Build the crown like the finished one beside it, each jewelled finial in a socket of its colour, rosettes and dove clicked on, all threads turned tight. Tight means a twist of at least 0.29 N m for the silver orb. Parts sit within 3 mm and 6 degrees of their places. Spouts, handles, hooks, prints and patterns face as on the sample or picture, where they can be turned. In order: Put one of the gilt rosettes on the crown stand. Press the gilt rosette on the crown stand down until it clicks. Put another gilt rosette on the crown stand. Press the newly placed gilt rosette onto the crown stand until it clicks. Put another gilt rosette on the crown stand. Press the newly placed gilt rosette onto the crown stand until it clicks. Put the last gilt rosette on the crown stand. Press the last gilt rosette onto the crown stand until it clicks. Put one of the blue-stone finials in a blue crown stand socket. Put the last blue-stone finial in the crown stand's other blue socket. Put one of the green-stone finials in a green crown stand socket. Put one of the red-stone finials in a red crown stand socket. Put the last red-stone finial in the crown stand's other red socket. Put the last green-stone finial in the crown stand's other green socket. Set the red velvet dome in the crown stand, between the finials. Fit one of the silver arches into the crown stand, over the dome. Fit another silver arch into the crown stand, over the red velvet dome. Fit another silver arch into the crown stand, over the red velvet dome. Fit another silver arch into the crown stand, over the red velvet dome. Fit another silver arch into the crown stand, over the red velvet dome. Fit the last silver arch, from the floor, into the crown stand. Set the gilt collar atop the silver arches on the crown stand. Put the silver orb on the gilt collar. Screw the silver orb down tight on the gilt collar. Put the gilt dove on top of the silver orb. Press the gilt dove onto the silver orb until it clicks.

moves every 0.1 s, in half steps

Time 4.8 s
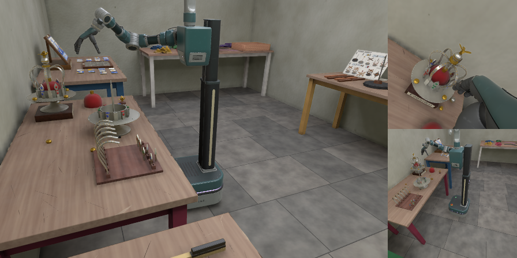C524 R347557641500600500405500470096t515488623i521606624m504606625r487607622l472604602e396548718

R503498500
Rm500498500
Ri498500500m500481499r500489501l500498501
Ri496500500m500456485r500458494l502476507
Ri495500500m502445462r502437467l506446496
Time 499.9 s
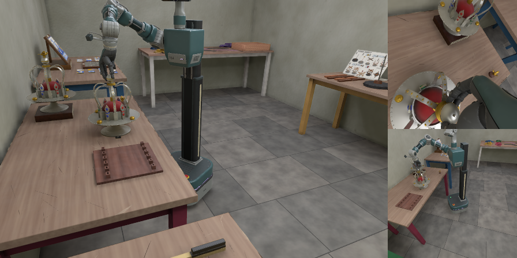C524 R400576566525593472437538568030t514524624i524568625m507570625r490543556l478541551e390500642

R508496506502562500500e513504484
R507498504500534500500
hold
hold
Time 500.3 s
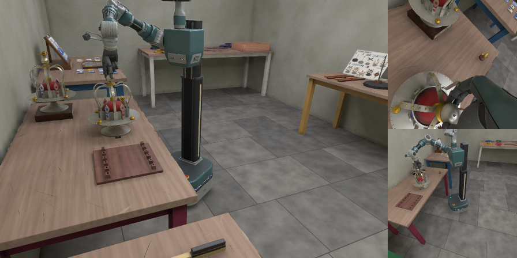C524 R400576566518593467453537580030t513524624i524568625m507570626r490543556l478541551e391500640

R502498501500500500500
Rt504519495i499492498
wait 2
R502500501500500500500
hold
Rt505520495m499489496
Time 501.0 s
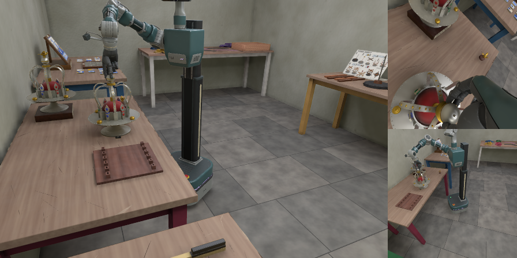C524 R400576566518593467454537580030t513524624i524568625m507570625r490543556l478541551e391501640

hold
Rt506519495
R504498501t503509498i499496499m500495498
R505496503502498500500t499500500i500501500m501500500
R505496503501496498500t500499500m500501500
R504498501500496500500t500499500i500502500m500502500
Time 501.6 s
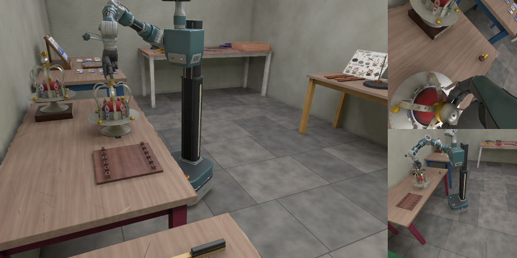C524 R400575566519593468452537580033t513522624i525570625m507571626r490543556l478541551e391501640

R504498501500486500500t500498500i500502500m500502500
R502498500500472500500t500497500i500503500m500503500
R500500498500454500500t501496500i499505500m500504500r500499502l501498502
R499502496500438500500r500498506l500498505
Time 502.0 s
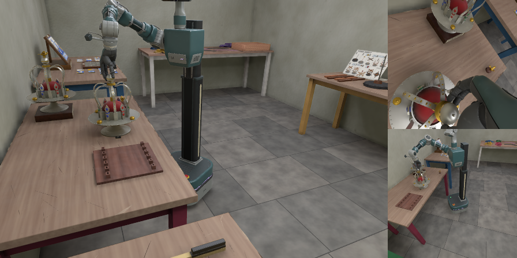C524 R400575566527593475433537564041t514518624i524574625m507575626r490543557l479540552e390501641

R499500496498428500500m499502500r500498504l500498505e488502511
R501498496498424500500t501500500r500497504
R501498496500424500500r500498504
R503500495500424500500l501500502e484508510
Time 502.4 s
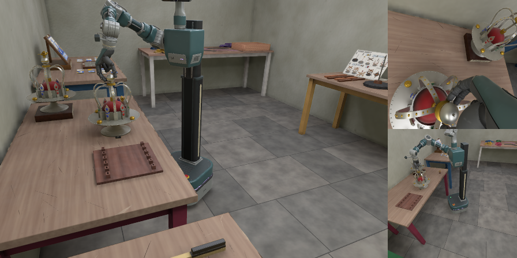C524 R400576566537593493409538518043t515518624i524576625m506576626r490539563l478539556e387502644

R503500495500424500500
R503498497498424500500r500501502
R503498497498434500500l500500502
R503498497500450500500e491508506
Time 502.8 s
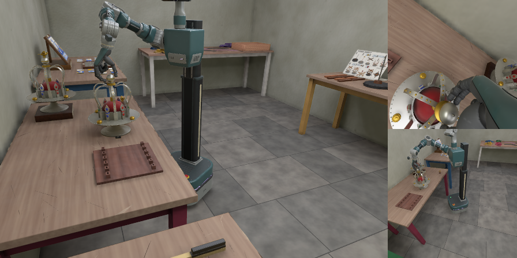C524 R400576565536593511411537474043t515518624i524576625m506576626r490540565l479539558e383504647

R506500499500470500500
hold
R504498501500498500500
hold
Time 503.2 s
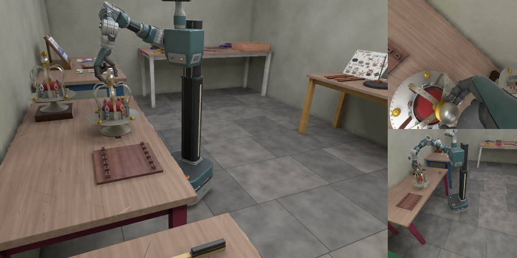C524 R400575565534593516415538462043t515518624i524576625m506576626r490540566l478539559e382505647

Rt500501500m500499499
Rt500505500i500496500m500494499
R502502501m500495500
Rt500505500i500496500m500496500
Rt500504500i500496500m500496500
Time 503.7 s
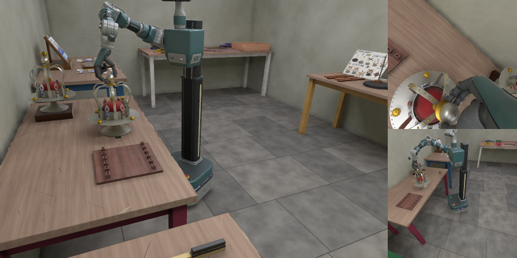C524 R400576565534593516415538462035t515522624i524572625m506572625r490540566l478539559e382505647

Rt500499500i500496500m500495500
Ri500499500m501500500
Rt501515497i499495499m500494498r500500499l501500499
Rt503531490i498489497m499488495r500500497l501500497
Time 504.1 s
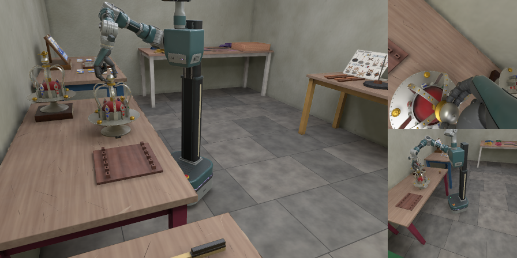C524 R400576565534593516415538462031t515524624i524570625m506570625r490540565l479539559e382505647

Rt504539485i498483495m499483493
R502498500t504536486m499482493r500500497l501500497
Rt505536485i498481494m500481492r500500497l501500497
hold
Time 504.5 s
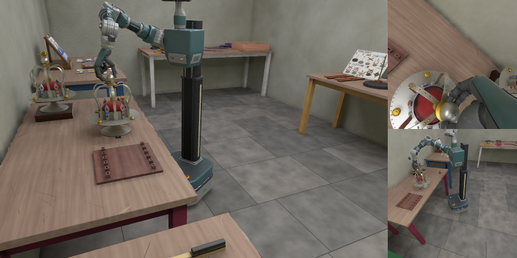C524 R401576565534593516415538462029t515526624i524569625m506569625r490540561l479539555e382505647

Rr500500497l500500498
hold
Rr500501497l500501498
R502498500498502500500
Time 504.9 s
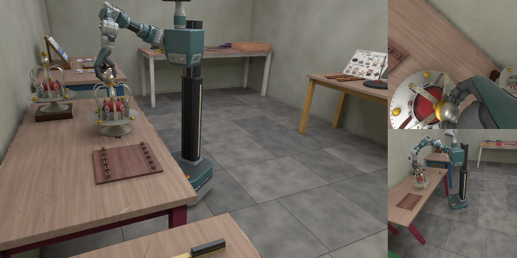C524 R401576565535593516415538462029t515526624i524569625m507569625r491540558l479540553e382505647

R502498500498506500500
R502498500500508502500r499501499l500501499
R502498500500512502500
R500498500500518500500
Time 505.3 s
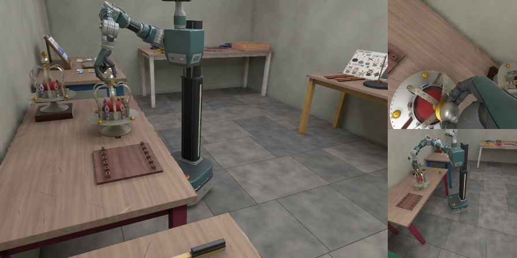C524 R401576565535593513413538469029t514526624i524569625m507569625r490541557l479541552e383505647

R500498502500524500500r500501499l500501499
R500498502500526502500
R500496502500528502500
R500496502499528502500
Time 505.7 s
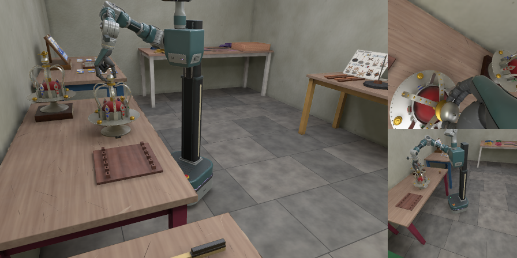C524 R400576565537593506408538486029t514525624i524569625m507569625r490542556l478542551e384504646

R500496502499528502500
R500496502500528500500e511492493
R500496502500528500500
R500496502500528502500
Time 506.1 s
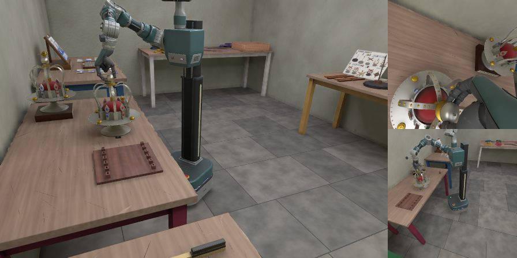C524 R400576565538593498408538505029t514526624i524569625m507570625r490542556l478542551e385503645

R501496504500530502500
R501496504500530502500
R501496504500528500500
R501496504500528500500t508536485r500501499
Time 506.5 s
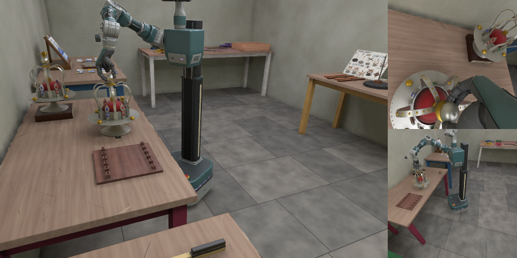C524 R400576566537592490411538524029t513525624i524569625m507570625r490542556l478542551e386502644

R501496504500528502500
R503496503500528502500
R503496503500528500500
R501496504500528500500e510496491
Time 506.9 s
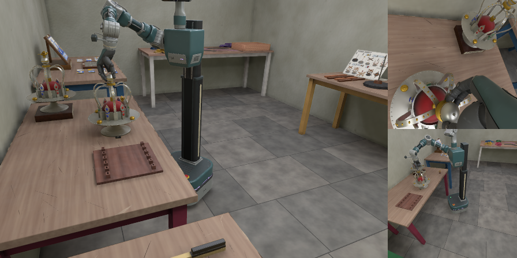C524 R400576566534593483418538542029t513525624i524569625m507569625r490543556l478542551e387502643

R503496503500528502500
R503496503502528501500
R503496503502530500500
R503496503500524500500t510536485m498480492
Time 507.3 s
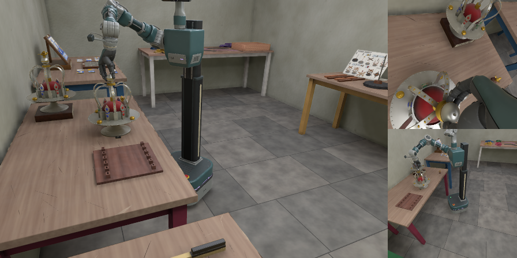C524 R400576566529593476428538558029t512526624i524569625m507570625r490543556l478542551e389501642

R503496503500516500500
R503496503500512500500
R501496504500510502500t512536485
R501496504502510501500
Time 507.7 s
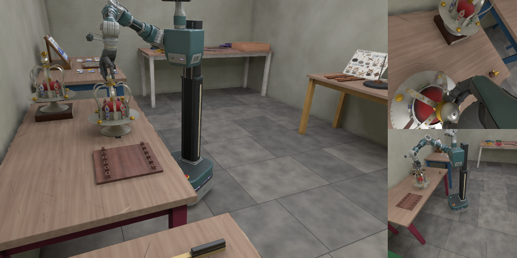C524 R401576566527593474432537563028t512526624i525569625m505569625r490543556l478542551e389501641

R503496503502512500500
R503496503500512500500
R503496503500510500500
R503496503502510500500t513537484m500481492
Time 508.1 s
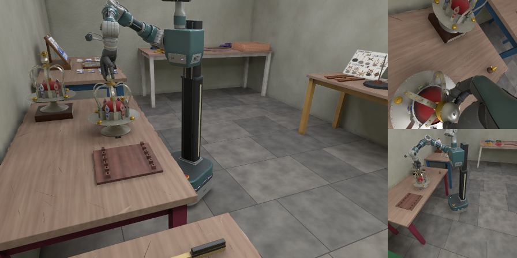C524 R401576566526593472437538568028t512526624i525569625m505569625r490543556l478542551e390501641

R503496503502510500500
R503496503500510502500
R503496503500512502500
R503496503502512500500t514537484i496481494
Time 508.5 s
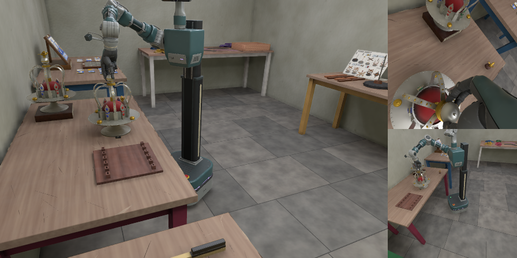C524 R401576566523593470442537572028t512526624i525569625m506569625r490543556l478542551e390501641

R501496504502510500500
R501496504500510500500
R503496503500512500500
R503496503502512500500t515537484e509498494
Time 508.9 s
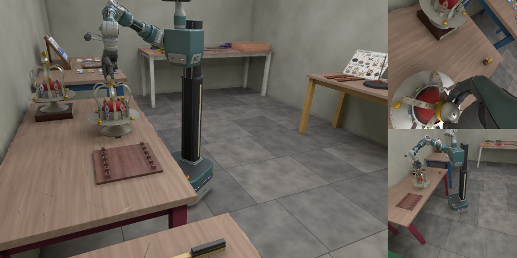C524 R401576566521593469447538576028t512526624i525569625m506569625r490543556l478542551e390502641

R503496503502512500500
R501496504500510500500
R501496504500508500500
R502498501500498500500t516537484
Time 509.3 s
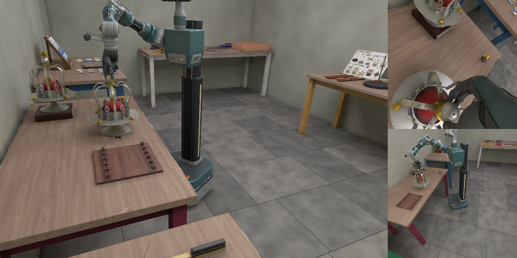C524 R401576566520592468450538578028t512526624i525569625m506569625r490543556l478542551e391501640

hold
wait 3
Rt510522494i498489497m500489496
Rt501502500i500499500m500499500
R502496501t500499500i500501500m500501500
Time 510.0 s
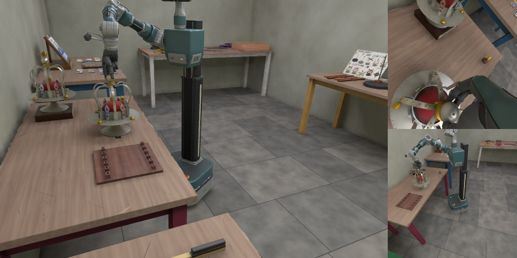C524 R401576566521592468448538577030t512525624i525570625m506570625r490543556l478542551e391501641

Rt501499500i500502500m500501500
Rt501499500i500502500m500502500
Rt501498500i500502500m500502500
Rt501491500i499507500m500508500r500499502l500499501
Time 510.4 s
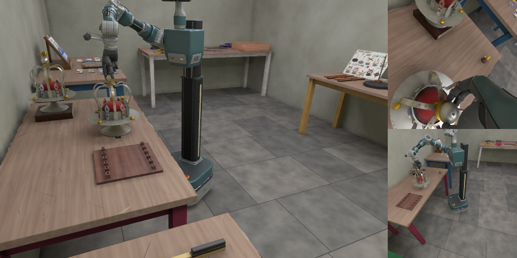C524 R401575566521592468449538577036t513522624i525573625m506573626r490543556l478542551e391501640

R502496501t502493500m500507500r500498506l500498505
R502490501t502496500i499503500m500503500r500499504l500499504
R504480499i500499500r500498504l500500504
R504466499m500498500r500499505l501499504
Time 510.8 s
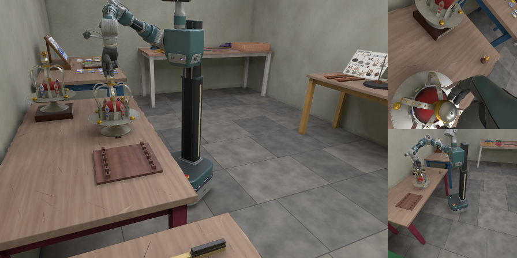C524 R401573566521593468449538577046t515516624i524577625m506578626r490540561l478540556e391500641

R504454501i500499500l501499504
R502446501t500501500l501499503
R502444500r500500502
R502454500
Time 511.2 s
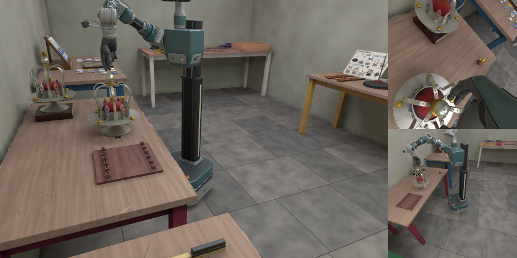C524 R401561566521592468449538577045t515517624i524577625m506577626r490540566l479539559e392497642

R504466501e512488499
R504482501
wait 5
R504500501
hold
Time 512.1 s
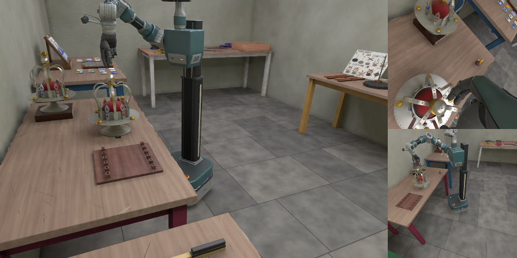C524 R401558566521593468449538577045t515517624i524577625m506577626r490540566l479539559e394495643

hold
Rt500499500i499502500m500499499
Rt500493501i498509501m499490495
Rt500483501i495519501m499477480
Rt500476499i494522499m500470462
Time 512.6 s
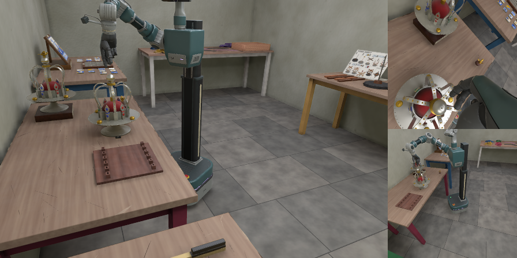C524 R401558566521593468449538577054t515505626i520591627m505558612r490540566l479539559e394495643

Rt501478498i494519497m501479459
Rm501493475
Rm501498490
Rm500499494
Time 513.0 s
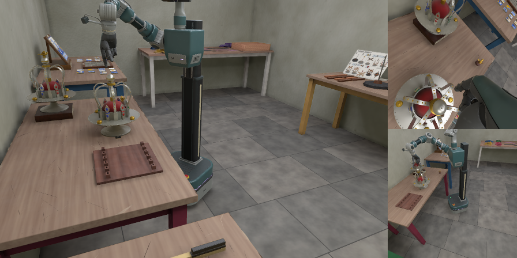C524 R401558566521593468449538577072t516488623i516606624m506544579r490540566l479539559e394495643

hold
Rm500500497 B500500496
B500499484
B500498467
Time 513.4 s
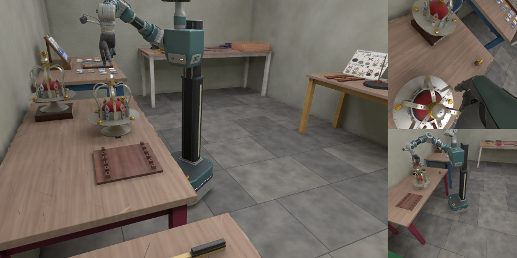C524 R399558567520593468450538578072t516488623i516606624m506543574r490540566l479539559e393495644

B500498451
B499497440
B499497434
B500497433
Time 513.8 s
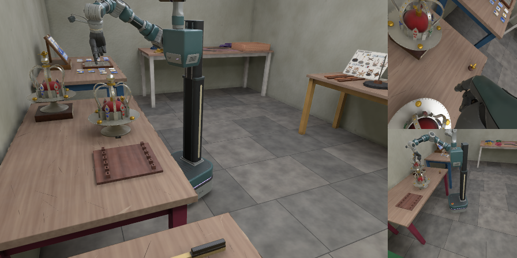C524 R377558588514592464467538586072t516488623i516606624m506543574r490540566l479539559e387495662

B500497436
B500497445
B499498457
B500499472
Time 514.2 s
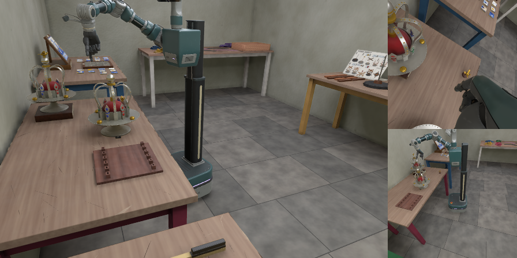C524 R363558606508592463480538590072t516488623i516606624m506543574r490540566l479539559e384495680

hold
hold
hold
hold
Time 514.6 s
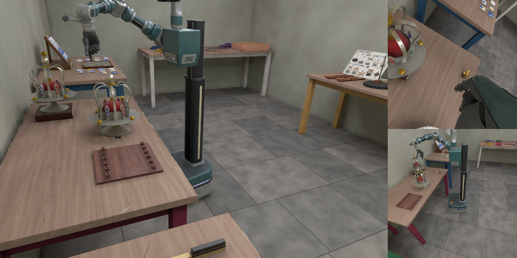C524 R362558607508593463481538591072t516488623i516606624m506543574r490540566l479539559e384495681

hold
R488510521501484502500t499508502i499497501
R473522537503466500500t499513502i499492502
R462528550504452502500t500515501i500489501
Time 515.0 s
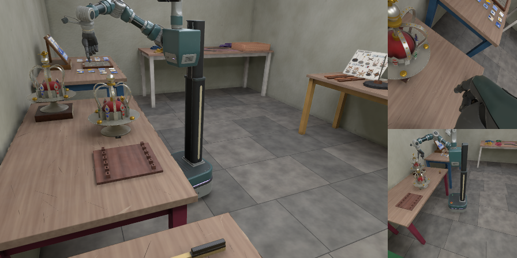C524 R359561612512593465470537588063t515495625i515602625m506543574r490540566l479539559e381496686

R461528553505442504500t500511500i500488501
R466528549505436504500t500509500i500489500e480510551
R470526544504434505500t500511500i500488500e483508552
R473524542505432506500t500513500i500489500e478522558
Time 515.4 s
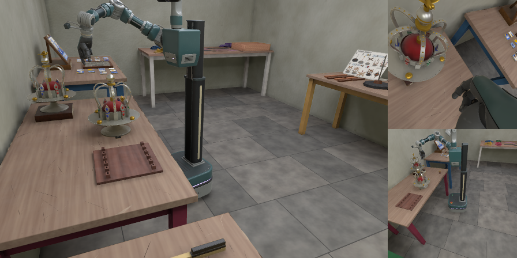C524 R350568624524595478428532562038t515511625i515584626m506543574r490540566l479539559e377498698

R478526541505432506500i500489500e473536562
R479526540502432506500t500509500i500488500
R483526537502432506500t500501499i500496499
R487526537501432509500t501514497i502485497m500500498r500501498l500500499
